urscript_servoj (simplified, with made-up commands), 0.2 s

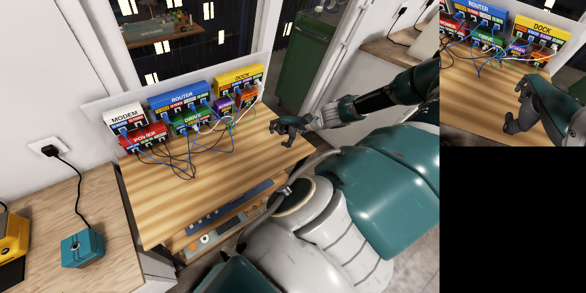R joints 30 117 -91 100 32 25 86, 265 -545 131, 12 35 -93, 95 -33 0, 33, tips 15 14 109, 15 80 110, 6 43 74, -10 40 66, -21 39 59. Torso joints 756. Base. Head -46 52. Camera 104 -61 670, 43 -44 -79, -72 -70 0
servoj([0.5263, 2.0396, -1.5928, 1.7525, 0.5656, 0.4317, 1.5076])
rq_move(167)
set_thumb([0.015, 0.014, 0.109])
set_index([0.015, 0.080, 0.110])
set_middle([0.006, 0.043, 0.074])
set_ring([-0.010, 0.040, 0.066])
set_little([-0.021, 0.039, 0.059])
set_torso([0.756])
set_base([0.000, 0.000, 0.0000])
set_head([-0.7998, 0.9003])

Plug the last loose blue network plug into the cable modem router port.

servoj([0.4870, 2.0131, -1.5964, 1.6487, 0.5284, 0.5432, 1.5227])
rq_move(165)
set_little([-0.021, 0.040, 0.058])
set_base([0.000, 0.000, -0.0004])
